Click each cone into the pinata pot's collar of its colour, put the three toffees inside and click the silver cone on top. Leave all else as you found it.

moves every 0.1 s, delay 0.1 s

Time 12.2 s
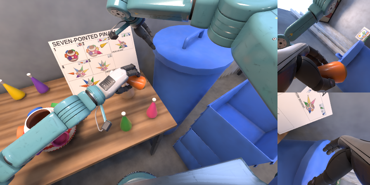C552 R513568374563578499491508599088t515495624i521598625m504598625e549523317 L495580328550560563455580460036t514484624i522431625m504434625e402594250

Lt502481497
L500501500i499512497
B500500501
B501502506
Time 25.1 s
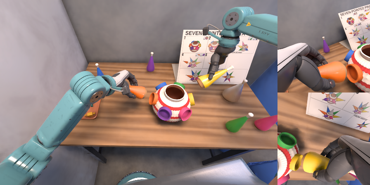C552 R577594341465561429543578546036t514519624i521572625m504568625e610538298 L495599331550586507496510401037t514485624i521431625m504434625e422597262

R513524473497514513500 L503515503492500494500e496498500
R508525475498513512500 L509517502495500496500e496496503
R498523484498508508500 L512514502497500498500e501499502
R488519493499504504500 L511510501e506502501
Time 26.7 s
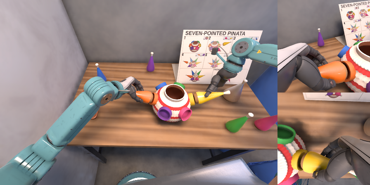C552 R575609330440549437536587533037t515519624i521573625m504569625e620544286 L502608332557582499499500400038t515485625i521431625m504434625e425598261

R495502500 L505502500
R495502500 L506502500
R495502500 L506502500
R495502500 L505502500
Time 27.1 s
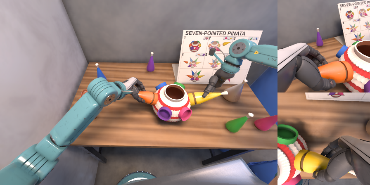C552 R573610330440549437536587533037t515519624i521573625m504569625e620545287 L504609332557582499499500400038t515485625i521431625m504434625e426598261

R495503500 L505502500
R494502500 L505502499
R494502500 L507502499t503477496i499513497
R492503500500500500500t504528493i500483496 L508503499t503474495i499515496m500508497
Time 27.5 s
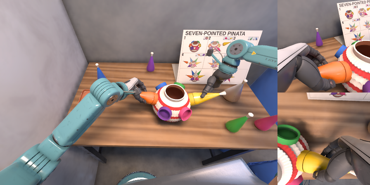C552 R571611330440549437536587533037t514518624i520573625m504569625e619545287 L506610332557582500499500400038t514485624i521431625m504434625e428598262

R491504500 L510504499t504471494i500516495m500509497
R489504500 L512505499t505471494i500517495
R488504500 L513505498500501499500t505471494i500516496
R500500501500500501500 L500500500
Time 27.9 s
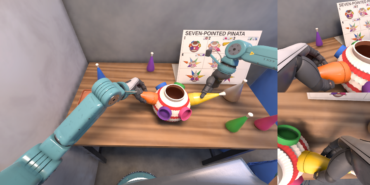C552 R571611331441550437538587533038t511518624i520572625m504569625e619545289 L506610333557582500500500400038t512485624i520431625m503434625e429598262

R501500500 L499500499500501499500
L501501500
Rt503529493m500491497
hold
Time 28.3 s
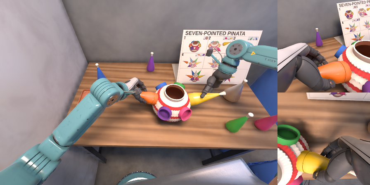C552 R571611330440549437537587533037t513518624i521572625m504568625e619545288 L506610332557582500499501400037t514485625i521431625m504434625e428598262

hold
R500499500 L500500499t502471493
R502499500 L499499499
R502499500 L498499500
R503498500 L497499500t501479496i500512496m501507497
L497499500t501478496i500514496
Rt501528493 Lt501475495i499515496m500508497
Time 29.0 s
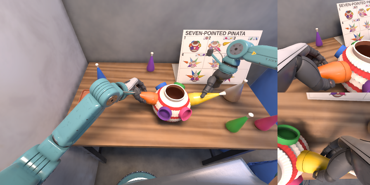C552 R571611330440549437537587533037t514518624i521572625m504568625e619545287 L505610332557582500499500400037t514485624i521431625m504434626e427598261

Lt501472493i499517495m500509496
hold
L500500500
Lt500473494
hold
Rt500527493
L500500500
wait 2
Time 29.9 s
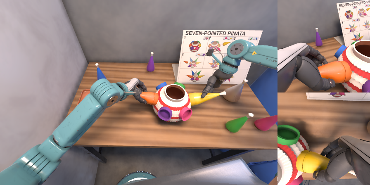C552 R572611330440549437537587533037t514518624i521573625m504569625e619545287 L506610332557582500499500400037t514484624i522431625m504434625e428599261

hold
Rt500526493 Lt500474494i499516495m501509497
R502499501t500513498i500492499m500496499 L498499500t500487498i499508498m500504498
R503498501t500499500i500501500m500500501 L496498501t500501500i500499500m499500500
Rm500501500 L496497501m500499500
R503497502t500499500i500501500m500501500 L496497500501499500500t500501500i500498500m500498500
R506494505t500498500i500502500m500502499 L498497500501498500500t500502500i500497500m500497500
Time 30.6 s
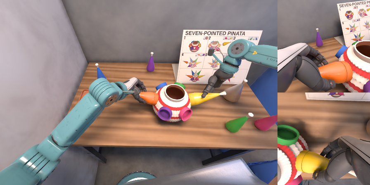C552 R572610330440549437537587533040t514517625i521574625m504570626e619545287 L505609332557582500499501400040t514486624i522430625m504433625e427598261

R511489509t500497500i500503500m500503500 L499496500502497501500t500503500i500496500m500496500
R518483513t501493500i500509500m500513499 L498490499504495503500t500506500i500491500m500487500
R524478515501500498500t501489500i500513500m500516500 L497484497505492505500t501510500i500486500m500483500
R526477514502499493500t501486500i500516500m500518500 L495478497507488506500t501513500i500483500m500481500
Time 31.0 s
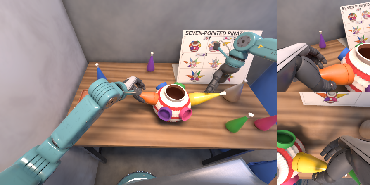C552 R578604335440549437537587533053t514512625i521581626m504579626e619544288 L504606332555583507505505400053t514491625i522422625m504423625e428599261

R524478511503499488500t501485500i500516500m500516500 L493474498508486508500t501515500i500483500m500482500
R521480507504498485500i500510500 L488472502508487510500t500509500
R518482505504498484500 L483471507506488512500t500503500
R517483504503498484500 L474471514501491515500t500499500
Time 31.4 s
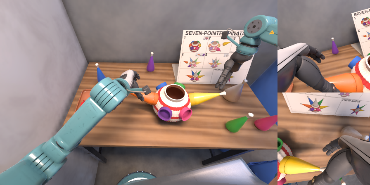C552 R589596339451562439551577538087t515496625i521599626m504597626e619540288 L499595333541587526522518404088t515506625i522403625m504403626e432598263

R517484504503497484500 L467473521495494516500e496469534
R516484504503497485500 L462474525493495517500e484457539
R516484504504496485500 L461475525492495517500e476448538
R516485504503496485500 L462475524492495516500e475443533
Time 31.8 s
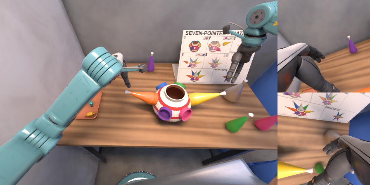C552 R597589341469574441565562544089t515495625i521599626m504598626e619537289 L484584341517596523527518405088t515505625i522403625m504402625e430586276

R515487503503496486500 L464476523492495515500e478443526
R512489503502497489500 L470480520493495513500e485452518
R509492502502497492500 L477485515495496509500e491464512
R505495502501498495500 L487491508497498505500e495480506
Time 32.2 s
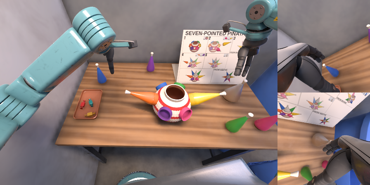C552 R603584342486581443573547549089t515495625i521599626m504598626e618535289 L469575350495599513531514406088t515505625i522403625m504402625e421563287

hold
hold
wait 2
B500500499
B500500489
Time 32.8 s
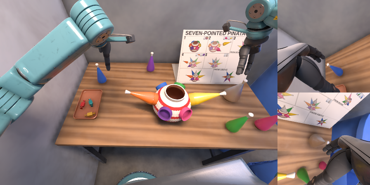C552 R604583342489582443574545551089t515495625i521599626m504598626e618534289 L467573351492599511531513406088t515505625i522403625m504402625e420558289

B500501472
B501502456
B501502446
B501502445
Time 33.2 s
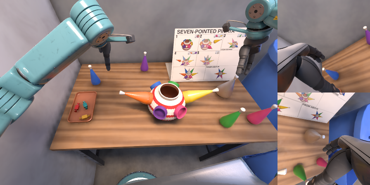C552 R604583342489582443574545551089t515495625i521599626m504598626e620534287 L467573351493599511531513406088t515505625i522403625m504402625e421558291

B501502454
B500501469
hold
hold
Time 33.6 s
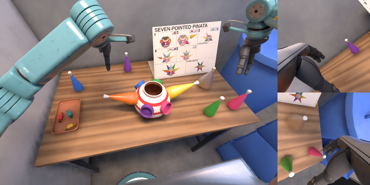C552 R604583342489582443574545551089t515495625i521599626m504598626e618534289 L467573351492599511531513406088t515505625i522403625m504402625e420558289

hold
hold
hold
R501501500500500499500 L498501501
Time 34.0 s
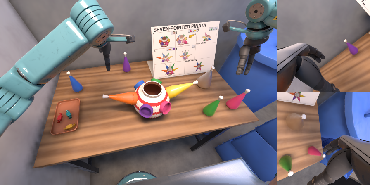C552 R604583342489582443574545551089t515495625i521599626m504598626e618534289 L467573351493599511531513406088t515505625i522403625m504402625e420558289

R502504501500499496500 L489507505498501504500e491492499
R505508502500498492500 L477513509496502507500e485489498
R508513503501497488500 L466519513494502510500e484493497
R509516503501497485500 L459524516493502512500
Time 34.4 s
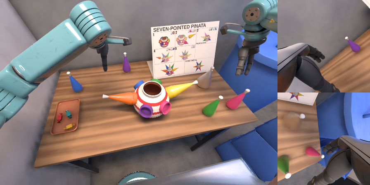C552 R606586343497582443576539552089t515495625i521599626m504598626e617535291 L460577354486599508529511405088t515505625i522403625m504402625e415555288

R510517503501496484500 L457526517492503514500
R511517503500495484500 L456525517492503514500
R511518503500494484500 L456525517493503514500
R511518503500494484500 L456526518494502514500
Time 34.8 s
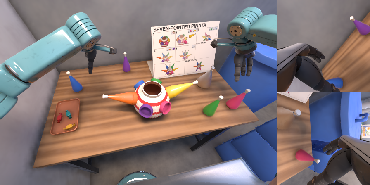C552 R611592344517581444579522557089t515495625i521599626m504598626e616537292 L443586360469595498524506403088t515505625i522403625m504402625e412555287

R511518503499494485500 L457526517494502514500
R510517503499494486500 L461524515494502513500
R508514503499495489500 L468519512496502511500
R506509502499496492500 L477514509498501508500
